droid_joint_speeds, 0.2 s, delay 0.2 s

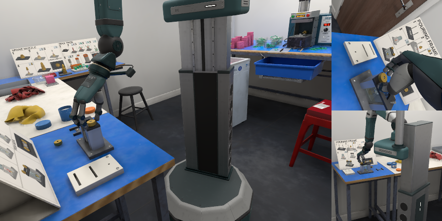R joints 17 64 107 -31 -17, 576 -149 908, 2 -19 -98, 100 -5 3, 33, tips 14 23 124, 20 71 125, 4 70 125. Torso joints 858. Base. Camera 970 345 1164, -80 -46 -39, -46 88 -10

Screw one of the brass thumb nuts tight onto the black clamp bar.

[-0.01, 0.02, 0.02, -0.08, -0.13, 0.67, 0.000, 0.000, 0.000, 0.000, 0.000, 0.000, 0.000, 0.000, 0.000, 0.000, 0.000, 0.000, 0.00]
